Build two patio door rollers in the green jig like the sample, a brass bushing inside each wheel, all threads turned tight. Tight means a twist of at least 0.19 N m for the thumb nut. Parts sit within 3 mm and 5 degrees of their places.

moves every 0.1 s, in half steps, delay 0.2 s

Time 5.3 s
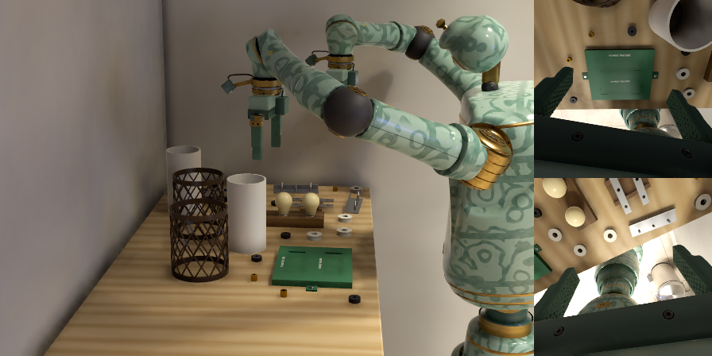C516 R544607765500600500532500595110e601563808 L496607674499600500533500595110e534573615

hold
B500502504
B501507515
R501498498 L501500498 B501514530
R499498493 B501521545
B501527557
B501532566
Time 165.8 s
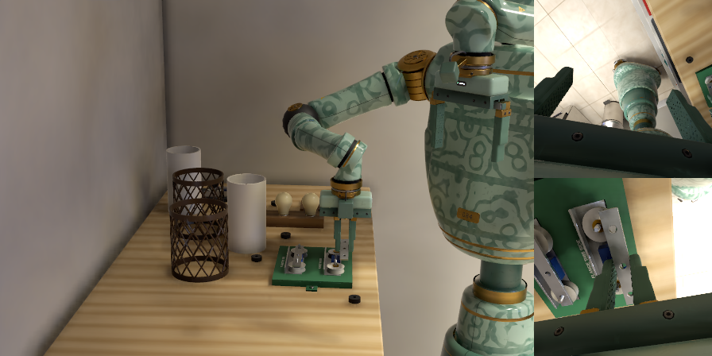C516 R540660667500600500600500490018e517604736 L578580570499600500436500577110e649541579

R490500502498500499500
R489498504
R489500504498500499500
R490500502496500498500
R488500501
R488500501496500498500
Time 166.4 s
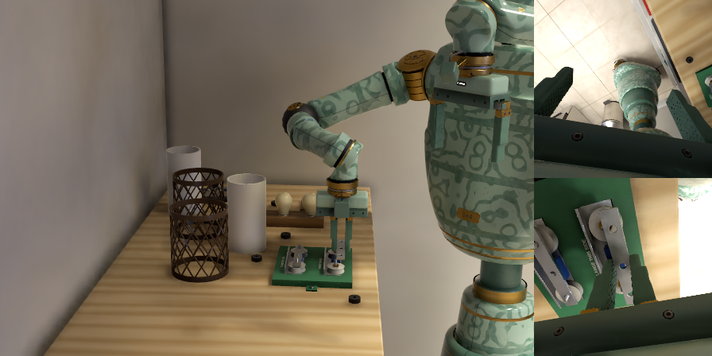C516 R537661667501600499600499491018e517604738 L578580570499600500436500577110e648541579

R493502501
R497506501
R500508500
R502508501
R502506501
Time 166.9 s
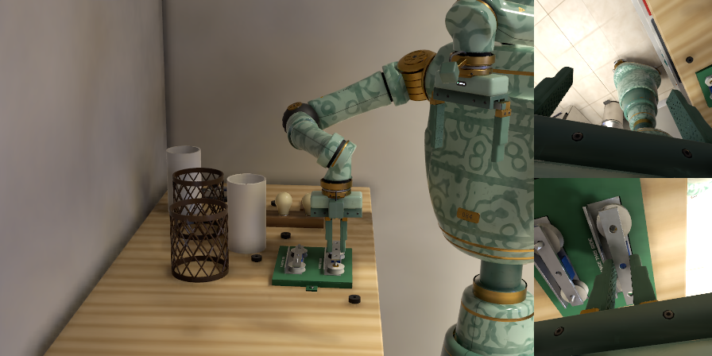C516 R535662667502600496600498491018e518604740 L578580570499600500436500577110e649541579

R502506501
R500508500
R500510500
R500508500
R500504500
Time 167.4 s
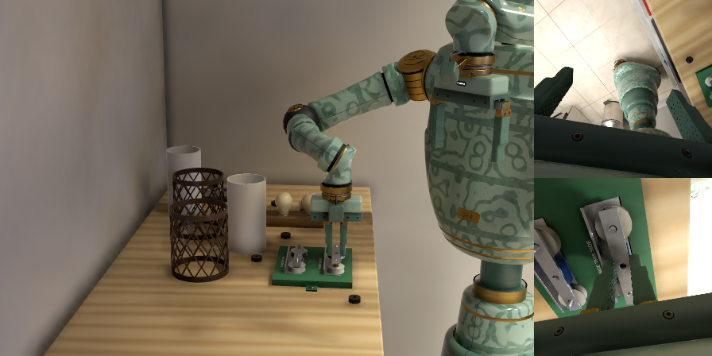C516 R535664667502600497600498491018e518606740 L578580570499600500436500577110e649541579

R500502500
hold
hold
R502500501500500500510
R502500501500500500506
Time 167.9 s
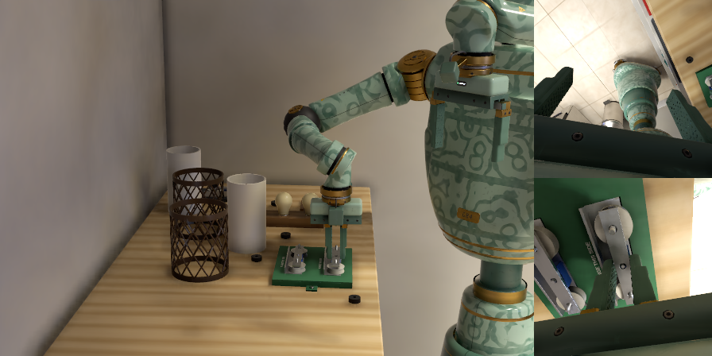C516 R535665667502600497600498491018e518606739 L578580570499600500436500577110e648541579

hold
hold
R499488502
R499468502
R494440508500496500520
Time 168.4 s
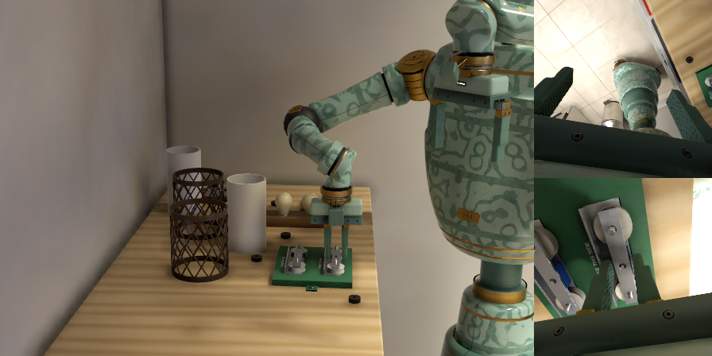C516 R535664667502600497600498491024e518606739 L578580570499600500436500577110e648541579

R486410522500490500500
R468404547500482500500
R451420577500472500500
R437446599502466501500
R431468612501460503500
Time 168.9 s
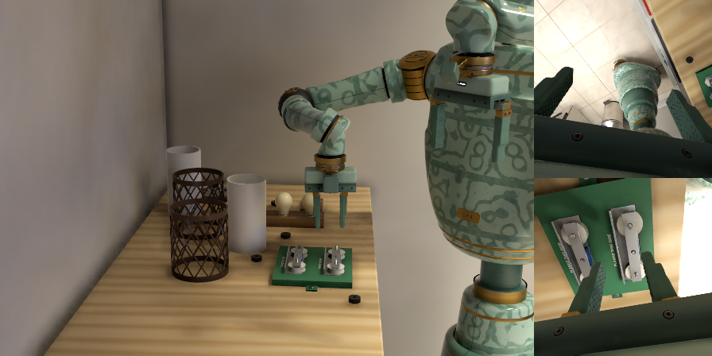C516 R529645676502600497600499503044e514593749 L578580569499600500436500577110e649541579

R433482617501456503500
R440488620502454501500
R448490623502452501500
R453494626502450501500
R459498628501448503500
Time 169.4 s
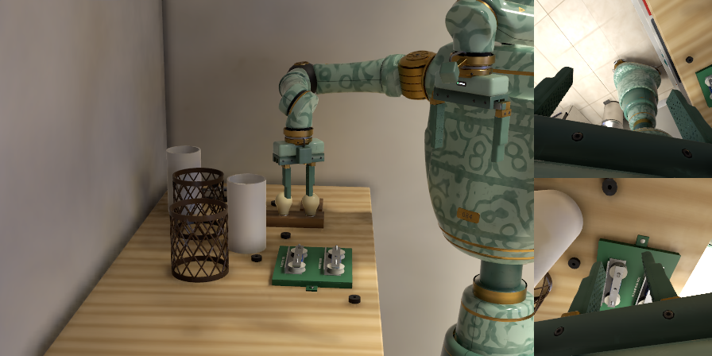C516 R511639710501600497589500545044e523582779 L578580570499600500436500577110e649541579

R462500630503448503500
R468502632504448502500
R472502632502448501500
R481506632502450501500
R487508632504452502500
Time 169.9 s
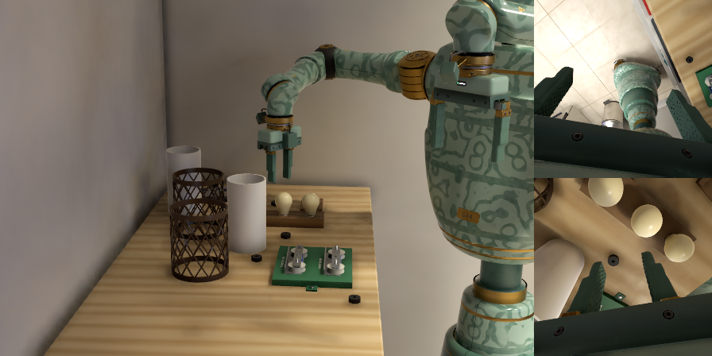C516 R503640740501600498563501578044e542574801 L578580570499600500436500577110e649541579

R494516633504454502500
R499526631502458501500e564478533
R503548617502464501500e550492524
R504576594502470501500
R503586563502476501500
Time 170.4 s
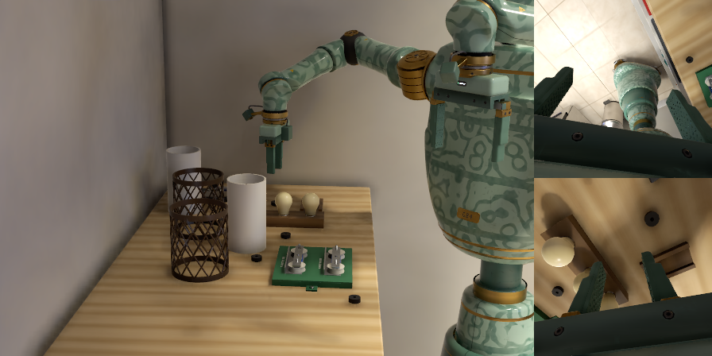C516 R502646773500600499529501596044e559567811 L578580570499600500436500577110e649541579

R501574531
R500546509502496501500
R502520501
hold
hold
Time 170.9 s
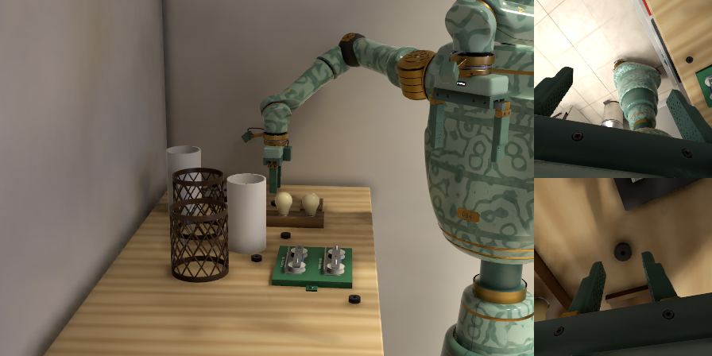C516 R502662782500600500518500598044e557569810 L578580570499600500436500577110e649541579

hold
hold
hold
R499498497
hold
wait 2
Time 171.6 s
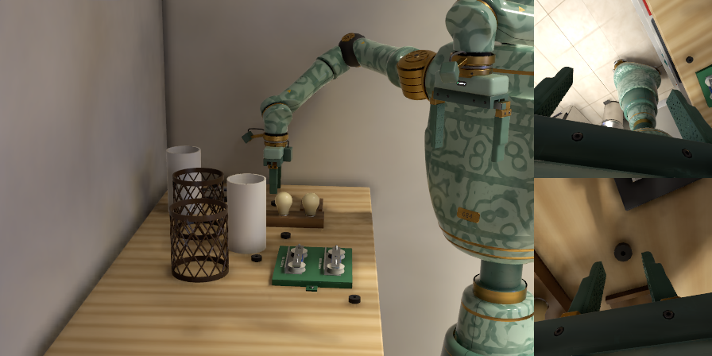C516 R502662781499600500518500598044e556569810 L578580570499600500436500577110e649541579

R502526501500502500500
R502548501500506500500
R502548501
R502532501
R502518501
R502510501500500500471
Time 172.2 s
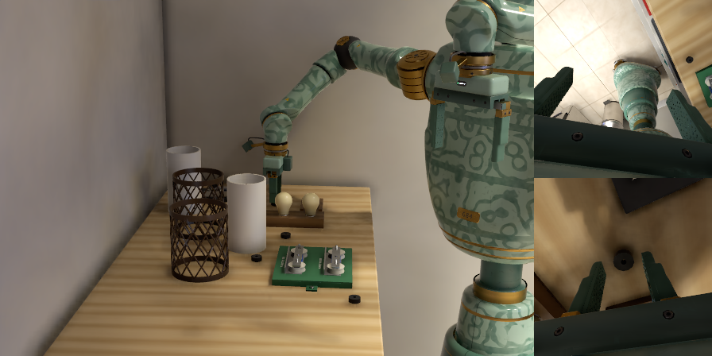C516 R502671781500600500521500598044e553571808 L577580570499600500436500577110e649541579

hold
hold
hold
R500498500
R500478500
R502452496e525492513
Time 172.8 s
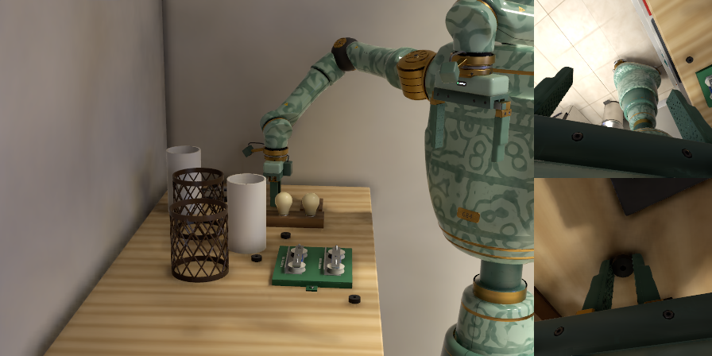C516 R502672781500600500521500598023e552571808 L578580570499600500436500577110e649541579

R502416481500494500500
R505394459498488499500
R509404425500484500500
R510430393501480498500
R512458370501476498500e450520476
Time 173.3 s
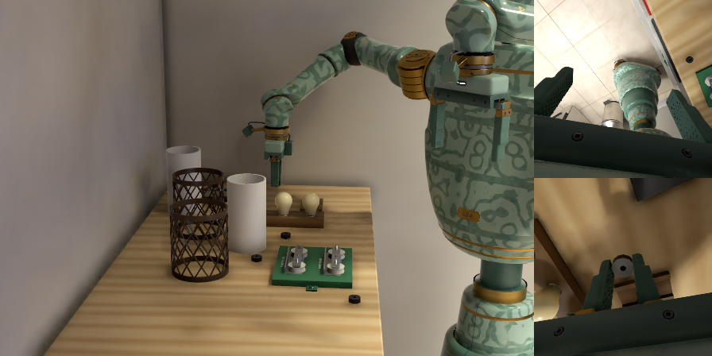C516 R503652773499600500514500599023e558567811 L578580570499600499436500577110e649541579

R513476361498476499500
R514488360498474499500
R514494360498474499500
R517498359498472499500
R516500360498472499500
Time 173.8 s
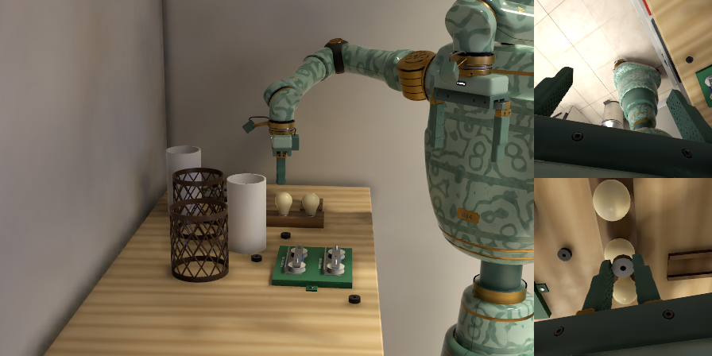C516 R506645739500600500492500600023e540574800 L578580570499600499436500577110e648541579

R515504362500474500500e419540401
R513506361499474502500
R513510361499476502500
R517518363498478499500
R515532371498482499500
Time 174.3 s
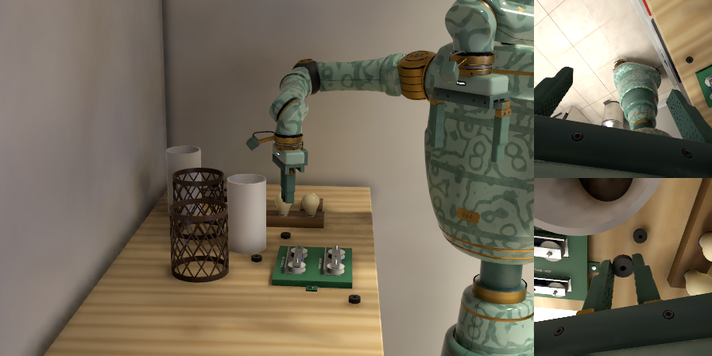C516 R510647702500600501469499595023e520585774 L578580570499600499436500577110e648541579

R513546387497486501500
R508552427499490502500
R503548464
R501530492
R500512500
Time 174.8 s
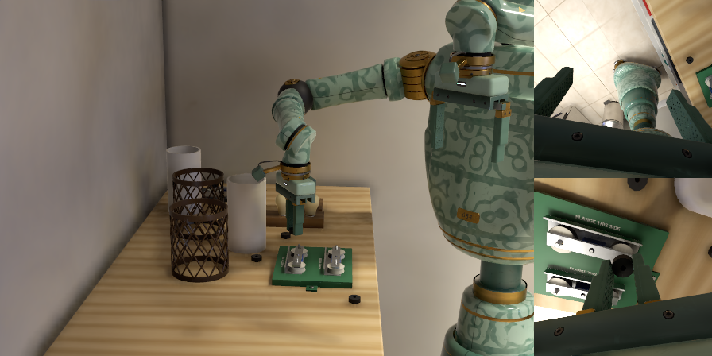C516 R513657678500600501458499591023e515593750 L578580569499600500436500577110e648541579

hold
hold
hold
hold
R501500503
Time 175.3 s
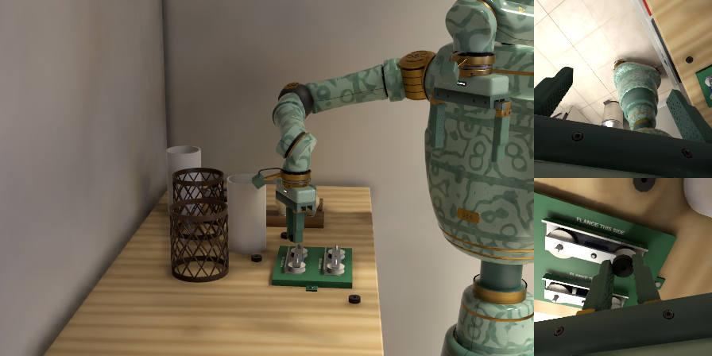C516 R512659678500600500458500591023e515593750 L578580570499600500436500577110e649541579

R501500503
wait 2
R511504505
R520508509
R516508507
R505506502498508499500
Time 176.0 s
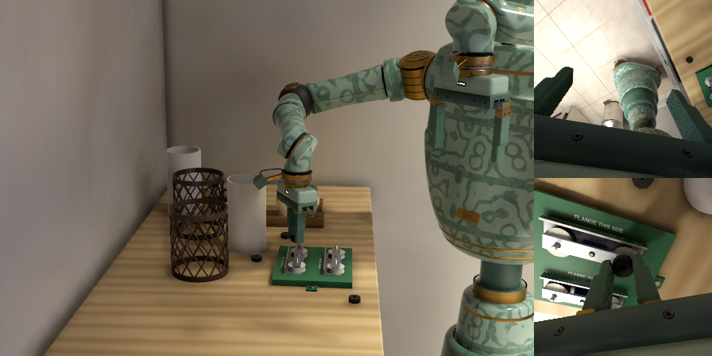C516 R514660679499600500458499591023e515594751 L578580570499600500436500577110e648541579

R500504500498548499500
R499504502500592500500
R501506503500618500500e511532505
R502506501498622499500
R502506501498622499500
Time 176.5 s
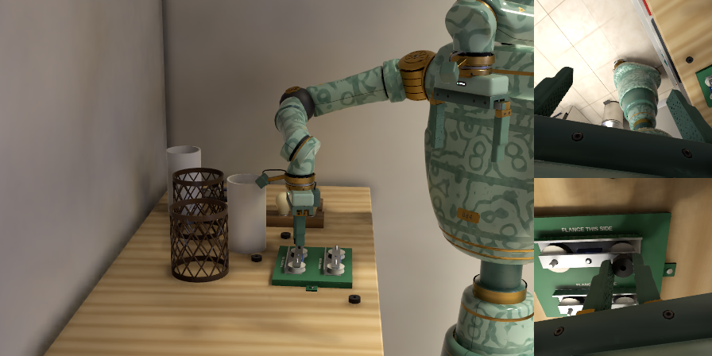C516 R515661679500600500512500599023e516598752 L578580570499600500436500577110e649541579

R502504501500622500500
R502502501499622502500
R502502501499622502500
R502502501497622501500
R502502501498622499500e504508502
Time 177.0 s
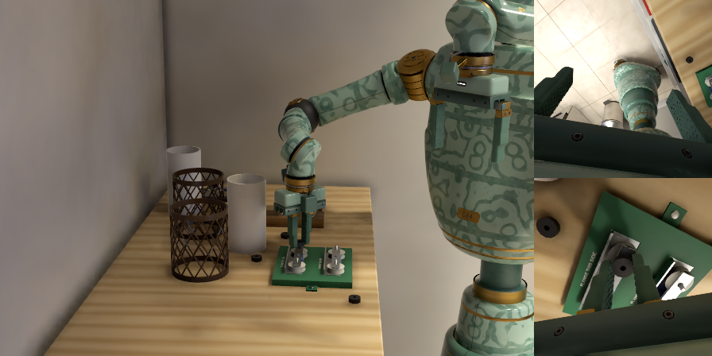C516 R515662680499600499597501524023e519605752 L578580570499600500436500577110e649541579

R502502501498622499500e500500500
R502502501500614500500
R502502501500574500500e501504498
hold
hold
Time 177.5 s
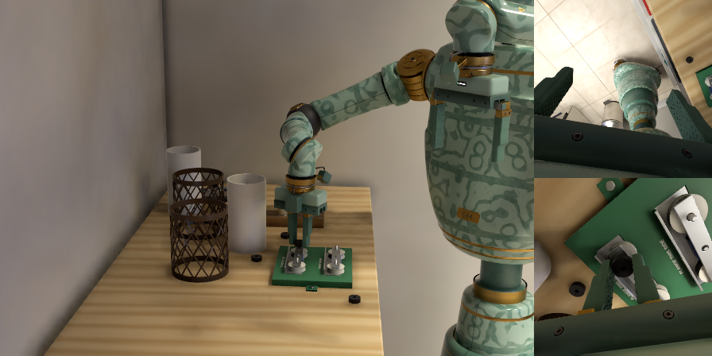C516 R515662679499600499582500442023e520607753 L578580570499600500436500577110e649541579

hold
R502504501503450499512
R502504501503400499500
R500504500503376499500
R500500500501376498500
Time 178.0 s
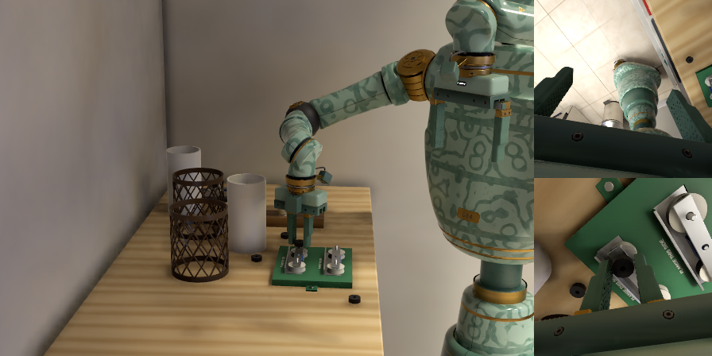C516 R515663680500600500598500481035e519604752 L578580570499600500436500577110e648541579

R500500500500376500500
R499500502500376500500
R500498500501376498500
R500498500501376498500e495480498
R500498500500376500500
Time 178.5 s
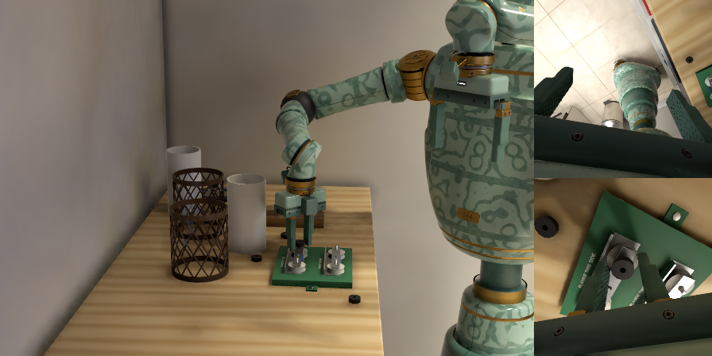C516 R515663679500600500560500580035e516597751 L578580570499600500436500577110e648541579

R501500503500378500500
R502498501500376500500
R500498500501376498500
R500498500501376498500
R500500500500384500500
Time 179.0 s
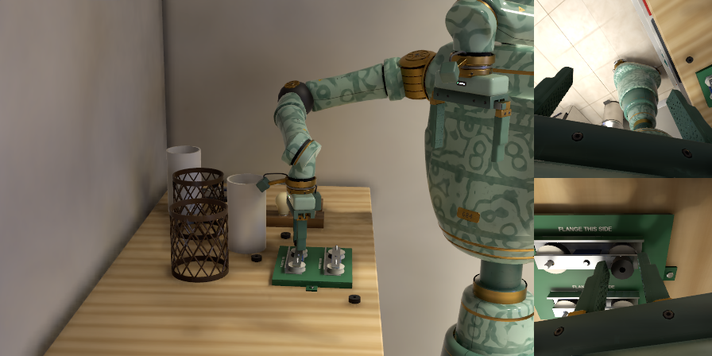C516 R515663680500600500455500589035e514591750 L578580570499600500436500577110e649541579

R502500501500426500500
R502498501500470500500
hold
hold
R500500500500552500483
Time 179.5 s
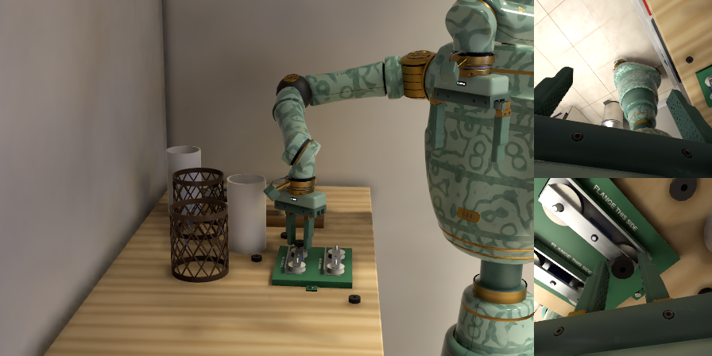C516 R515663680500600500420500561035e514588749 L578580570499600500436500577110e649541579

R500502500500600500500
R500502500500622500500
R500502500500622500500
R500502500500626500500e508532508
R500502500500626500500
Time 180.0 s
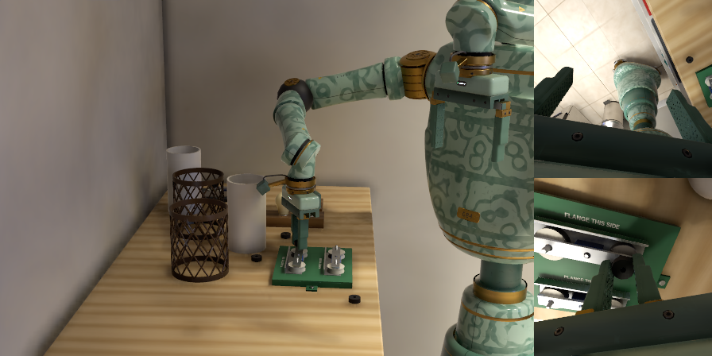C516 R515663679500600500497500600024e514592750 L578580570499600500436500577110e649541579

R502502501500624500500
R502502501499622502500
R502502501499624502500
R502502501500624500500
R500502500500624500500
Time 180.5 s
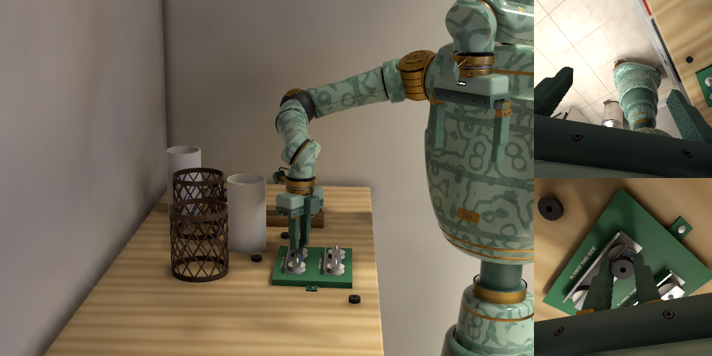C516 R515663679500600500583500556024e516599751 L578580570499600500436500577110e649541579

R500502500500618500500
R500502500500590500500
R500502500500560500500
R500502500499544502500
R500502500499542502500e508518501
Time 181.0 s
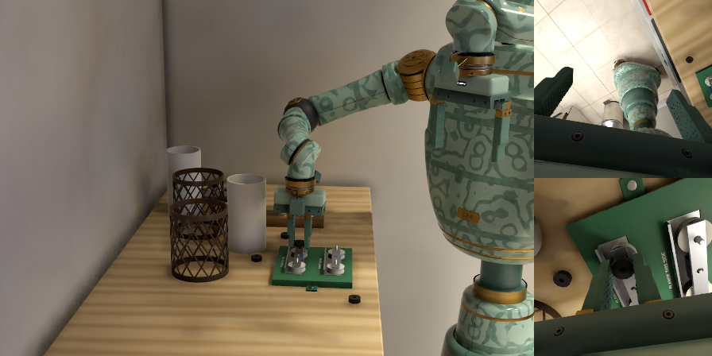C516 R515663679500600500596499471024e518604752 L578580570499600500436500577110e648541579

R500502500500540500500
R500502500500546500500
R500502500500574500500e503504499
R500502500502604501500e498498499
R500502500502620501500e500500500
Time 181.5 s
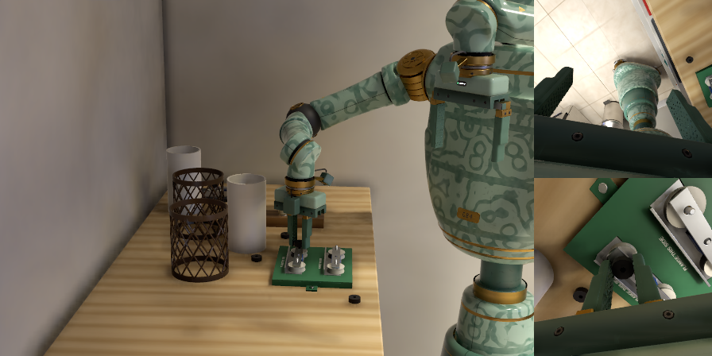C516 R515663679500600500565499424024e520607752 L578580570499600500436500577110e649541579

R500502500500616500500e502504501
R500502500500574500500
R500502500502520501510
R500502500502456501500
R500500500500404500500
